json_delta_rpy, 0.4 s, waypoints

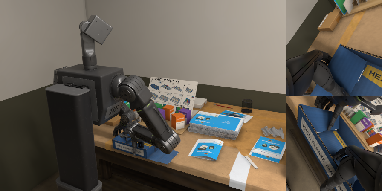R 336 -39 820, -12 -3 -99, 94 32 -12, 73, tips 13 -7 104, 18 78 106, 4 80 105, -10 77 102, -23 78 91. L 420 124 831, -10 -2 -99, -36 -93 6, 76, tips 13 14 102, 18 -74 105, 3 -75 105, -10 -72 102, -23 -86 87. Base. Camera -857 -834 1672, 81 49 -33, 51 -86 -3

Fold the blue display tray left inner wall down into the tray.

{"right": {"position": {"x": 0.3, "y": -2.1, "z": -5.6}, "rotation": {"roll": -0.7, "pitch": 0.8, "yaw": -0.3}, "grip": 0.93, "thumb": {"thumb_x": -0.1, "thumb_y": 0.7, "thumb_z": 0.2}, "index": {"index_x": -0.6, "index_y": 4.5, "index_z": -0.7}, "middle": {"middle_x": 0.0, "middle_y": 0.0, "middle_z": 0.4}, "ring": {"ring_x": 0.0, "ring_y": 0.3, "ring_z": 0.0}, "little": {"little_x": 0.3, "little_y": 0.6, "little_z": 0.1}}, "left": {"position": {"x": 0.8, "y": 0.1, "z": -0.9}, "rotation": {"roll": 0.2, "pitch": 0.2, "yaw": -0.2}, "grip": 0.84, "thumb": {"thumb_x": -0.1, "thumb_y": -1.1, "thumb_z": 0.2}, "index": {"index_x": 0.0, "index_y": 8.2, "index_z": 0.0}, "middle": {"middle_x": 0.0, "middle_y": 8.1, "middle_z": 0.0}, "ring": {"ring_x": 0.0, "ring_y": 8.3, "ring_z": 0.0}, "little": {"little_x": 0.1, "little_y": 1.4, "little_z": 0.9}}, "base": {"forward": 0.0, "left": -0.2, "turn_left": 0.0}}
